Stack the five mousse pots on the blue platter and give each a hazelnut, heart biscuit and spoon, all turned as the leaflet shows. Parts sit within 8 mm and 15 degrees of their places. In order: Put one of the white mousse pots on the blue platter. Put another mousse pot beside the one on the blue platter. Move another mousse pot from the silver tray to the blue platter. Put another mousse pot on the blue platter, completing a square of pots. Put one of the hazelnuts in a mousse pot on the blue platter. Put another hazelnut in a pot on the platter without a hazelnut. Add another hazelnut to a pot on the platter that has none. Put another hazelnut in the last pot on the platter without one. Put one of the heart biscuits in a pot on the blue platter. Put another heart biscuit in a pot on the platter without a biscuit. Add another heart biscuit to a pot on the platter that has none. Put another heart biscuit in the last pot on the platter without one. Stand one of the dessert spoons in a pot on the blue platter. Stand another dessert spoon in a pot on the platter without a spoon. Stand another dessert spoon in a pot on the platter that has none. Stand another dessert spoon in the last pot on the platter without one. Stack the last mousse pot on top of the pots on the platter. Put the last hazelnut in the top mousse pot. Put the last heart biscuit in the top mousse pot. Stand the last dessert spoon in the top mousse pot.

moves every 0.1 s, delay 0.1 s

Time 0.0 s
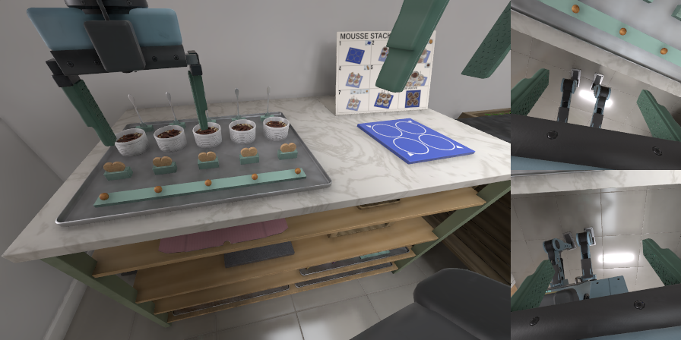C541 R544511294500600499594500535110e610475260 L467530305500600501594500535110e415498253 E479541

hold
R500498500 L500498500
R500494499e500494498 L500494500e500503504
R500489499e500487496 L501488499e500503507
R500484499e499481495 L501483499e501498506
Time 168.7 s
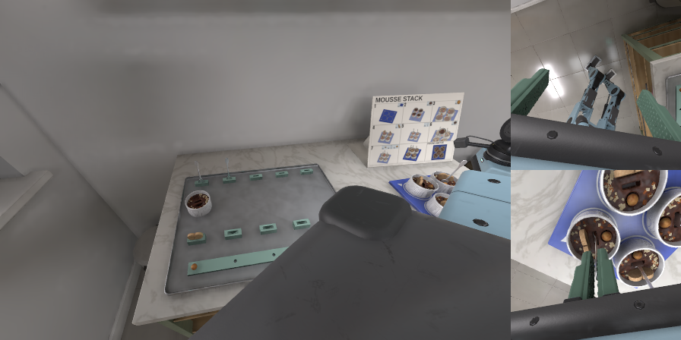C542 R660606342500600500557500582020e637531270 L402551218500600500536500593110e382528151 E461542

hold
hold
hold
hold
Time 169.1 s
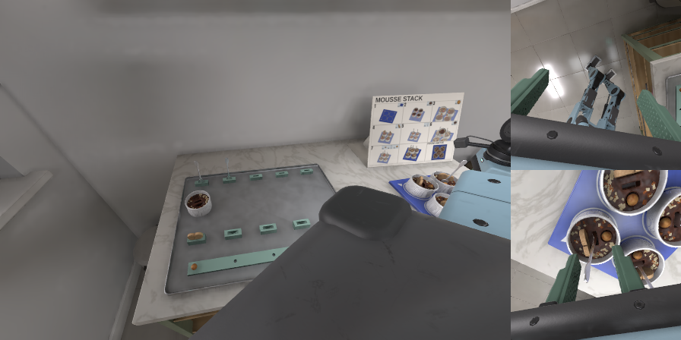C542 R660606342500600500557500582040e637531270 L402551218500600500536500593110e382528151 E461542

hold
R500487500
R498474501
R488470503500498500500e499492497
R476473507500496500500
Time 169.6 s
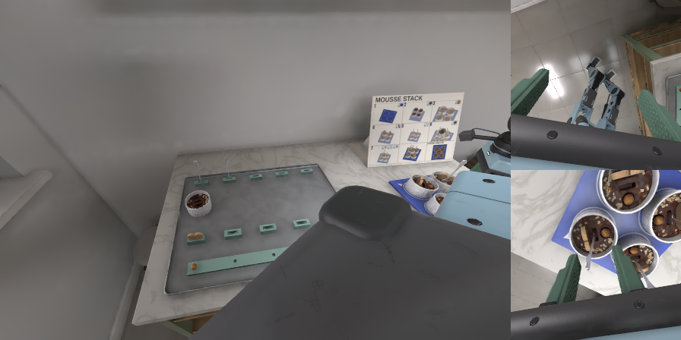C542 R658597342500600500556500583040e637528269 L402551218500600500536500593110e382528151 E461542

R463478512500495500500
R453483516499494500500
R448487517499493501500
R447490516500493501500
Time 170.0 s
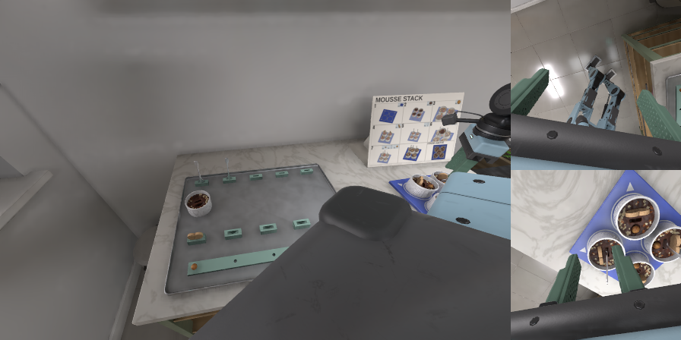C542 R639589348500600500548500588040e636524271 L402551218500600500536500593110e382528150 E461542

R447492516500494500500
R446493516500494500500
R445495516500493501500e497505523
R446496515500493501500e496508525
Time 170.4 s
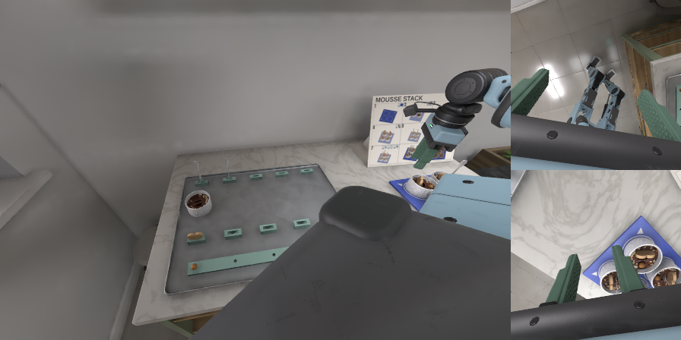C542 R616586355500600500539500592040e634524280 L402551218500600500536500593110e382528151 E461542

R446496514500494501500e493507529
R445497513500494500500e491509532
R445498513500493500500e489512534
R445499513500493501500e487516536
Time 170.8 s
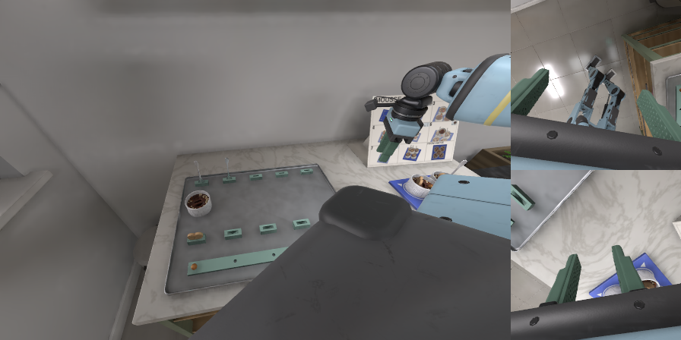C542 R592584361500600500530500595040e631528294 L402551218500600500536500593110e382528151 E461542

R445499512500494501500
R446499512500494500500
R445501511499493500500
R445501511500493500500
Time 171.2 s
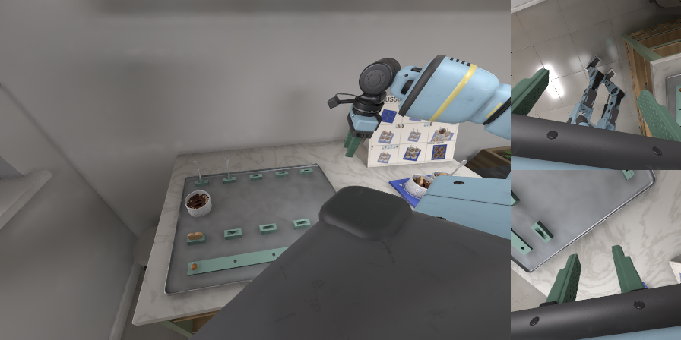C542 R568584366500600500520500598040e622537311 L402551218500600500536500593110e382528151 E461542

R444501510500494500500
R445501510500494501500
R445502509500494501500
R445503508500493500500e455520531
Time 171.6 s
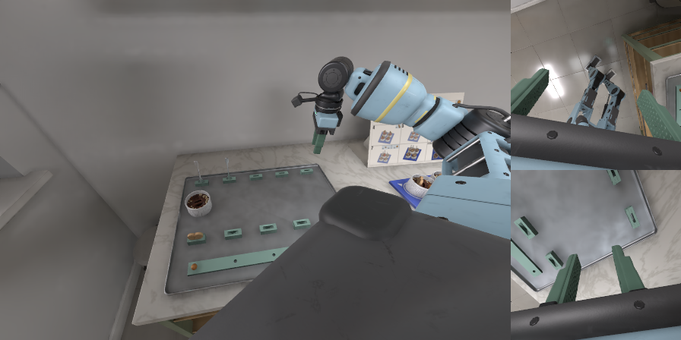C542 R544584370500600500511500599040e605550328 L402551218500600500536500593110e382528151 E461542

R444504508500493500500e452516528
R444504508500494500500e452509524
R444505507500494500500e453503520
R445505507500493500500e454496517
